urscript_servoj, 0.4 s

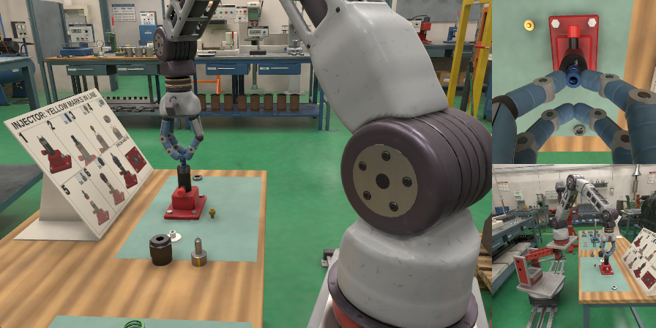R joints 31 35 94 0 52 -50, 796 -307 145, -1 0 -100, 94 33 -1, 10, tips 18 -13 146, 18 13 146, -18 5 146, -18 -6 146. Torso joints 380. Base. Camera 314 439 432, 37 -86 -34, -92 -39 -1
servoj([0.5457, 0.6130, 1.6433, -0.0044, 0.8999, -0.8806])
rq_move(235)
set_thumb([0.018, -0.013, 0.146])
set_index([0.018, 0.013, 0.146])
set_middle([-0.018, 0.005, 0.146])
set_ring([-0.018, -0.006, 0.146])
set_torso([0.380])
set_base([0.000, 0.000, 0.0000])

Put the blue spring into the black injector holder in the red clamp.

servoj([0.5457, 0.6186, 1.6466, -0.0044, 0.8911, -0.8805])
rq_move(255)
set_thumb([0.018, -0.007, 0.144])
set_index([0.018, 0.005, 0.143])
set_middle([-0.018, -0.002, 0.143])
set_ring([-0.018, 0.001, 0.143])
set_base([0.000, 0.000, 0.0003])
